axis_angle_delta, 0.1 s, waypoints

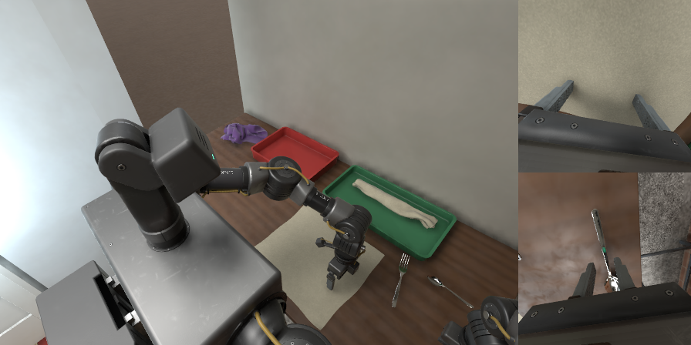R 452 -463 863, 0 0 -100, 3 -100 0, 34. L 454 -117 833, 0 0 -100, 100 1 0, 107. Base. Camera 10 -310 1755, 44 58 -68, 73 -67 -9

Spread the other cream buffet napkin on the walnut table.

right position: 0.1 0.0 0.0; rotation: -0.01 -0.01 -1.00 0.5
left position: 0.0 -0.3 -0.2; rotation: -0.90 0.32 -0.28 0.2
base: -0.1 0.0 0.0
